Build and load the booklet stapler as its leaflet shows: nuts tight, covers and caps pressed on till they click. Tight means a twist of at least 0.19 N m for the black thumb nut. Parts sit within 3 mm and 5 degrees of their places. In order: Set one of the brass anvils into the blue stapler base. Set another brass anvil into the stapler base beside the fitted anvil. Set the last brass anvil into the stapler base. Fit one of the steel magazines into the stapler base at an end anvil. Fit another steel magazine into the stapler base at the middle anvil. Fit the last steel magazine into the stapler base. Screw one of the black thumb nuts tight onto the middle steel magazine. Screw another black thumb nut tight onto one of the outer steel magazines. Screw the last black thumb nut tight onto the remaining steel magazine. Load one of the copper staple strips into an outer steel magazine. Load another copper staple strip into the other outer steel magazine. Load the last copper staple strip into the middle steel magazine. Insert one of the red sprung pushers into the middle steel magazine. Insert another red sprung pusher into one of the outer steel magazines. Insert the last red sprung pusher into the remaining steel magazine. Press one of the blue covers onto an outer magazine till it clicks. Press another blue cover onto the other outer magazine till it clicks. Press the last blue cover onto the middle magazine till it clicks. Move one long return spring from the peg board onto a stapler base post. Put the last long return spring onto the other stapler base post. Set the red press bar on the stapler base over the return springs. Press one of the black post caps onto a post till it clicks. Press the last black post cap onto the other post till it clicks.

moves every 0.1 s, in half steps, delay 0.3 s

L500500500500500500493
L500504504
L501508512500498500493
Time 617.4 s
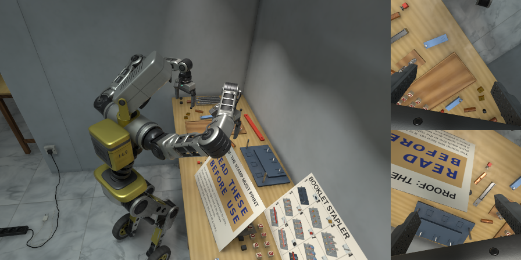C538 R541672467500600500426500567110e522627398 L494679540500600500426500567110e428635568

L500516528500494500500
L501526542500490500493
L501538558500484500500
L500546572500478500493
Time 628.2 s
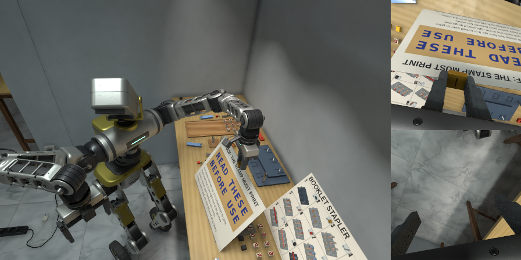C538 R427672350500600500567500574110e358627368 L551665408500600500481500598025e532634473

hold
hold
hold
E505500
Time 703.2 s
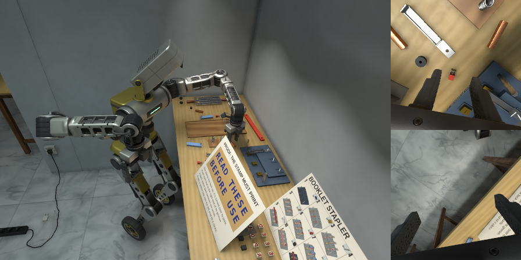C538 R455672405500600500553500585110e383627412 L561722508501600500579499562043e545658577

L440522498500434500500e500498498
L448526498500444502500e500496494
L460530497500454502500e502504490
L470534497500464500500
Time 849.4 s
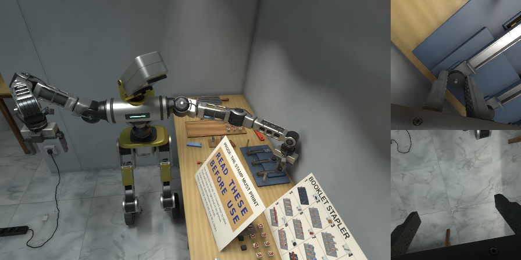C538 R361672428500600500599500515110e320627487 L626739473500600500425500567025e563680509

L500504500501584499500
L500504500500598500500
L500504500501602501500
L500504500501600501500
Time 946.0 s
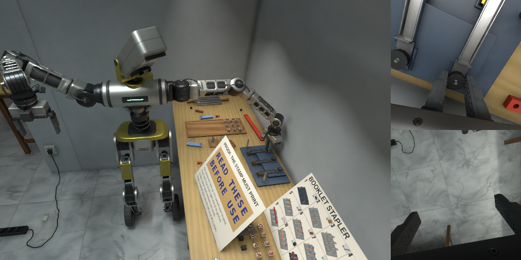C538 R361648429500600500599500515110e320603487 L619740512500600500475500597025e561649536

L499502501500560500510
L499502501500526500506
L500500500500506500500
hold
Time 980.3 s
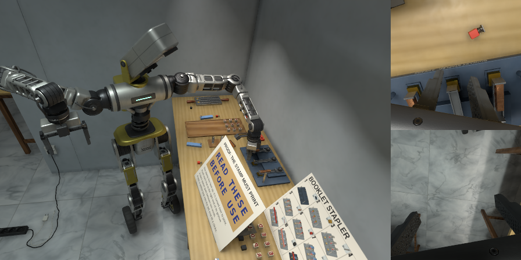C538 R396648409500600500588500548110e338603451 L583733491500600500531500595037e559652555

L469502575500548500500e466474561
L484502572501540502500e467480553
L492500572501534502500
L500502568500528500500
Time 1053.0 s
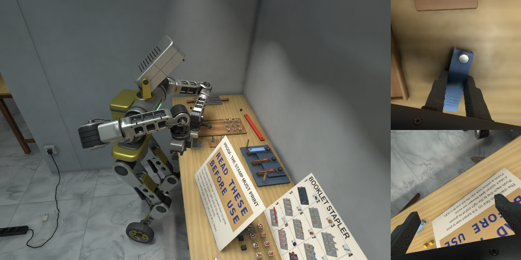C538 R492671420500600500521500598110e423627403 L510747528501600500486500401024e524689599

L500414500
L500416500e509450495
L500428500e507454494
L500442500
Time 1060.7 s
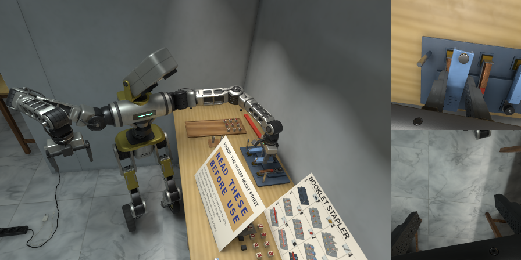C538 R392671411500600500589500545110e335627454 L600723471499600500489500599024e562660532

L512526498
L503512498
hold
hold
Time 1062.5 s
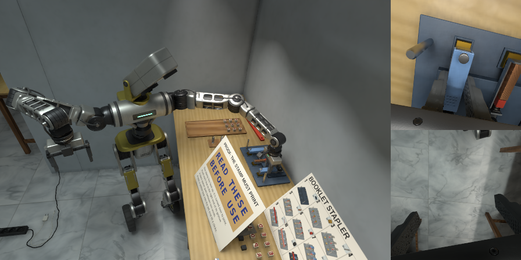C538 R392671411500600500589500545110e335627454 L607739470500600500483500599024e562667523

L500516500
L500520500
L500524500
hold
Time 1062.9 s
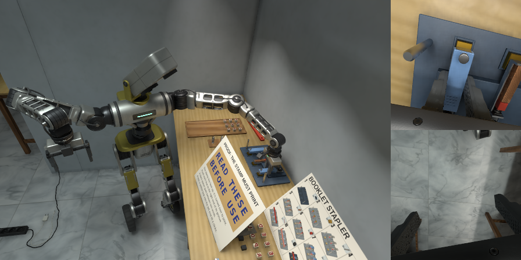C538 R392671411500600500589500545110e335627454 L608740469500600499483501599024e562668523

hold
hold
L500512500
L500504500
L499498498
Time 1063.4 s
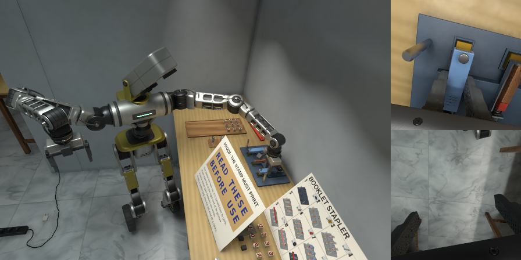C538 R392671411500600500589500545110e335627454 L608740470500600500483500599024e562668522

L499496498
hold
hold
hold
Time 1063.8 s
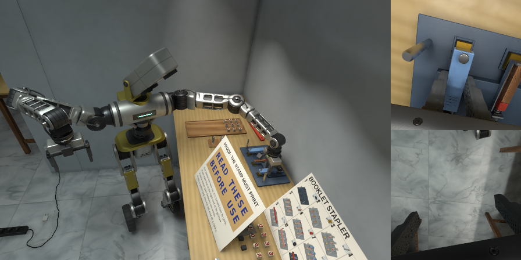C538 R392671411500600500589500545110e335627454 L608740470500600500483500599024e562668523

L499496498500500500510
hold
hold
hold
hold
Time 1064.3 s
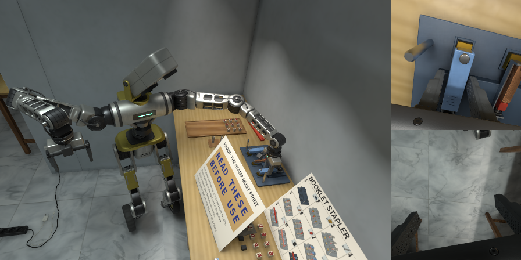C538 R392671411500600500589500545110e335627454 L607740469500600499483501599034e562668523

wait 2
L501490502
L501476502
L498454501e501478506
L496436500e499466510
L493416504e500466516
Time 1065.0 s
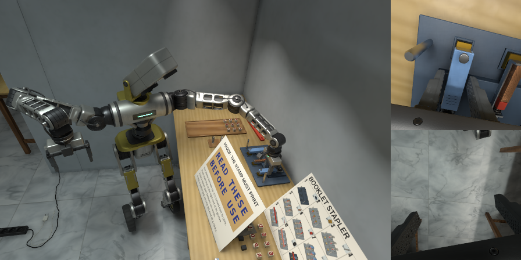C538 R392671411500600500589500545110e335627454 L607739469500600500483500599034e562668523

L488402507e498466524
L483396510
L479394512
L477396513
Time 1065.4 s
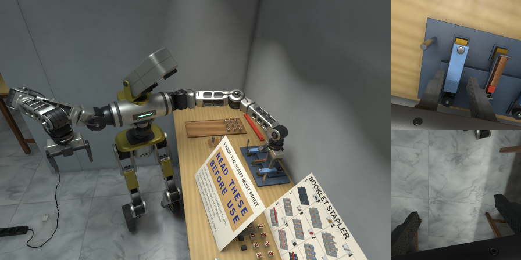C538 R392671411500600500589500545110e335627454 L607725470500600500483500599034e562661526

L475396512
L476398514e492464507
L476400514e490464503
L476412511e489466501
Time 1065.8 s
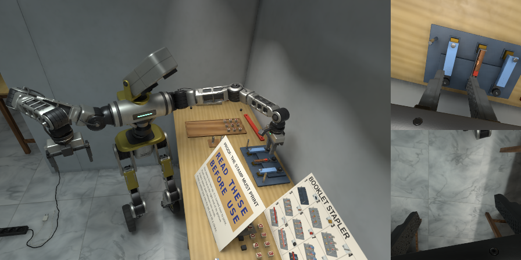C538 R392671411500600500589500545110e335626454 L602702472500600499483501599034e561654532

L480428509
L486450508
L491470505
L497486502
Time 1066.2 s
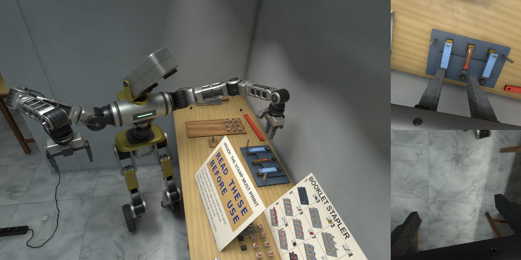C538 R392671411500600500589500545110e335627454 L597680475500600499483501599034e559647533

hold
hold
hold
hold
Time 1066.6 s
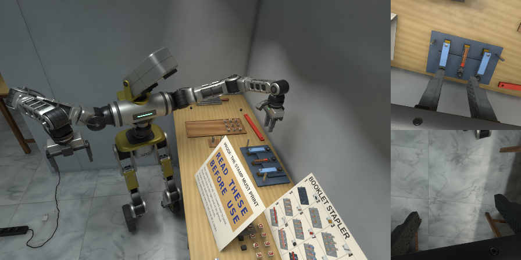C538 R392671411500600500589500545110e335627454 L595672476500600500483500599034e558644533

B496500497
B486500487
L498498501 B472501472
R496498505 L497496502 B458502459
B448502450
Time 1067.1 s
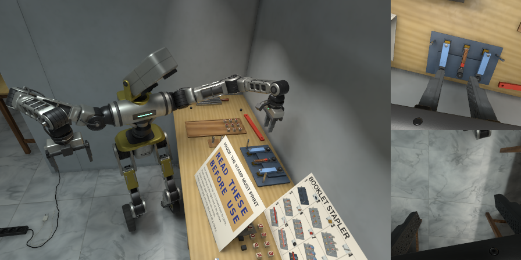C538 R391671412500600500590500544110e335627455 L594673476500600500484500599034e558644533

L498500501 B443502446
R498500501 L499500498 B443503445
B447503448
B455502456
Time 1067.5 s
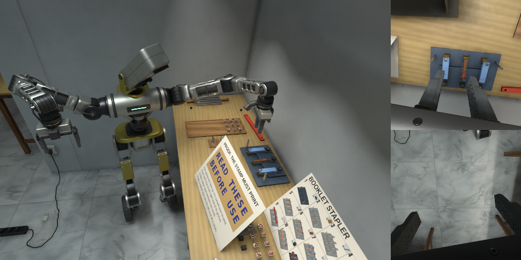C538 R369671436500600500595500532110e322627482 L579672473500600500497500600034e552644534

B467501467
L501502499 B481501481
B497500492
R504500496 L504502498 B513500489
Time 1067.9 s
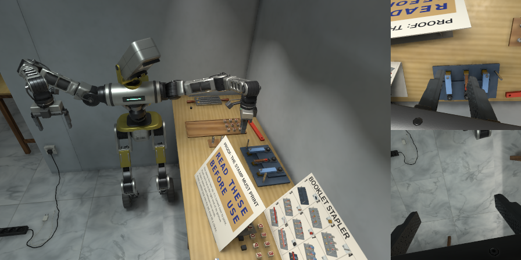C538 R349671468500600500598500517110e308627522 L562672473500600500512500599034e544644536

R503502494 L503502497 B528499476
L500502494 B540499462
R497502497 L497502495 B550498453
B555497448
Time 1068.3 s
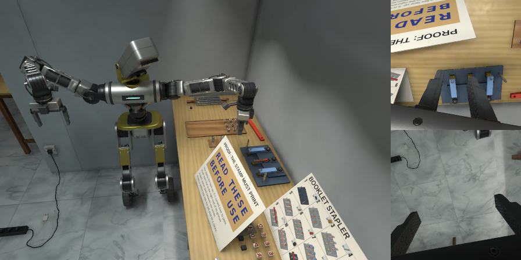C538 R346671470500600500599500513110e306627530 L559672466500600499516501599034e543644534

B555497448
B550498452
B541498461
B528499473
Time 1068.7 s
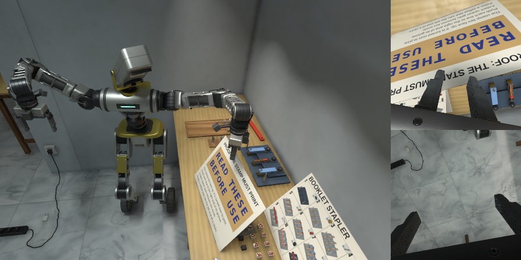C538 R334671459500600500600500498110e304627525 L544672424500600500530500595034e539644496

B514500487
R503498504 L504498506 B508500501
R504498502 B515500515
B530501528
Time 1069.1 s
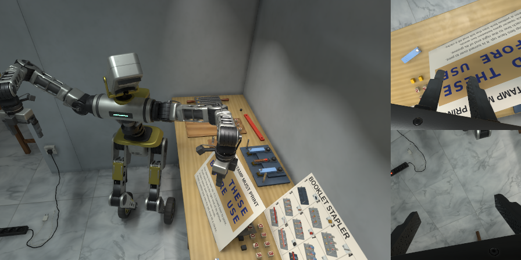C538 R325671452501600500599500488110e302627520 L530673394500600500540500592034e532644463

L501504494 B544502538
R501502494 B554502545
B558502549
R501500498 L500500500 B557502549
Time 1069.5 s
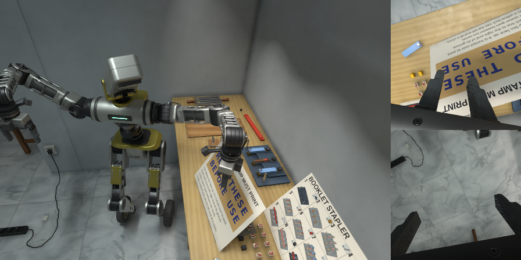C538 R329671438500600500600500494110e302627508 L537672393500600500535500594034e533644460

B551502544
B541502535
B528501524
B513500512
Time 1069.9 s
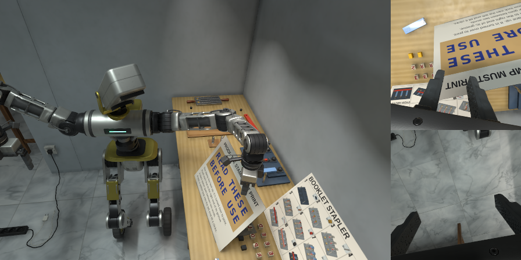C538 R341671400500600500600500508110e304626467 L553672386500600500521500598034e540644453

R496498504 L497496500
hold
L499500501
hold
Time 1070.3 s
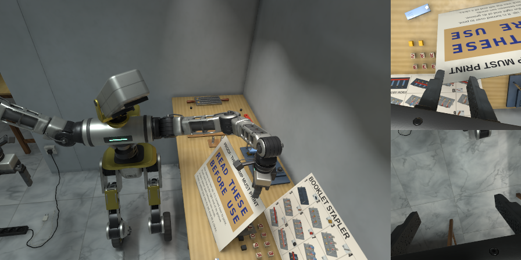C538 R348671385500600501599500515110e307626444 L561673384500600500514500599034e543644450

hold
hold
L496506496500502500515
L491514489500504500500
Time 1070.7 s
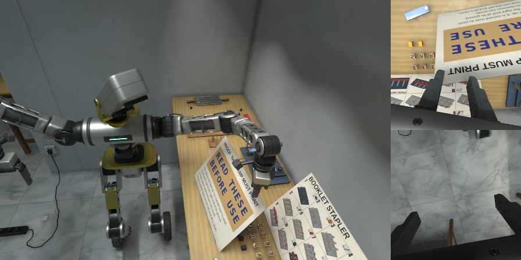C538 R347671386500600500599500514110e307627445 L560672385500600500515500599034e543644450

L483526477500508500500
L474536466500516500500
L465548458500524500500
L459556450500530500500
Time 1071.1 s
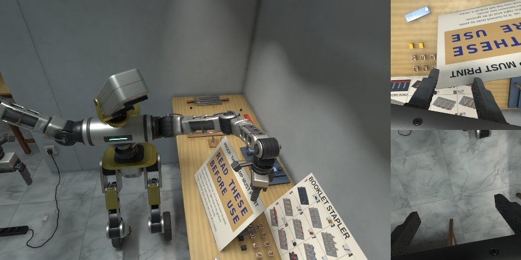C538 R347671386500600500599500514110e307627445 L559674383500600500517500599049e543645449

L456562444500536500500
L455566443500542500500
L458568445499544501500
L461568448499544501500e481514458
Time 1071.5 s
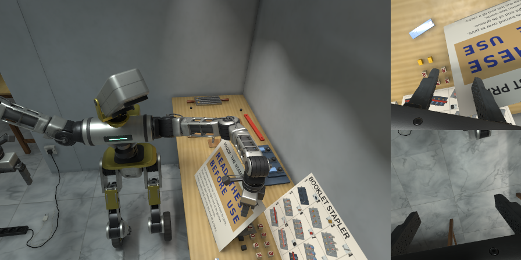C538 R347671386500600500599500514110e307627445 L551686373500600500536500593049e542647444

L462570450499542499500
L464570454499542499500
L470570462500538500500
L476568467500534500500
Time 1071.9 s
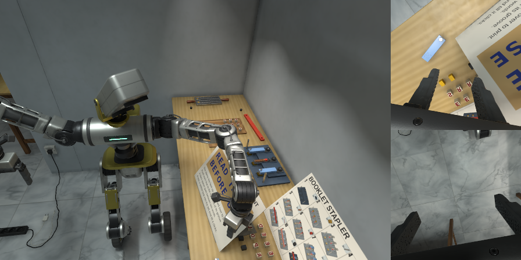C538 R347671386500600500599500514110e307627445 L542701361500600500565500576049e538651434

L479570473499530501500
L480572477497526500500
L488568484499522499500e488524481
L492558490500516500500
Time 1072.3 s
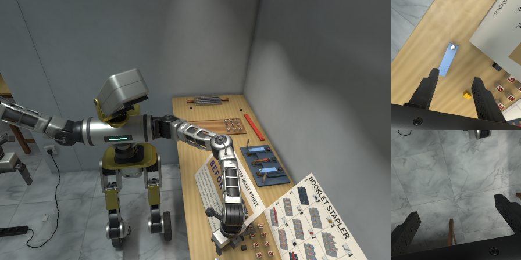C538 R347671386500600500599500514110e307627445 L535717353500600501584500555049e534657425

L496540496500508500500
L499524499500504500500
L500512500
hold
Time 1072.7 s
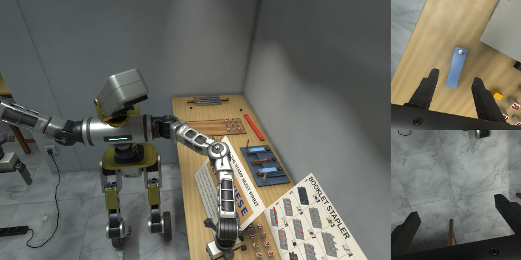C538 R347671386500600500599500514110e307626445 L532731350500600500591500542049e531663421

L500500500
hold
L501500499500500500493
L504508496
L507518493500500500495
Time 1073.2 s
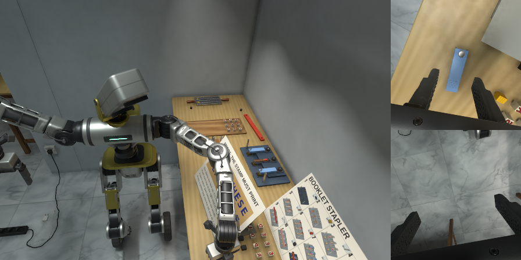C538 R347671386500600500599500514110e307627445 L532733350500600500591500541049e531665421

L509536490
L511552488
L507554493
L503548497
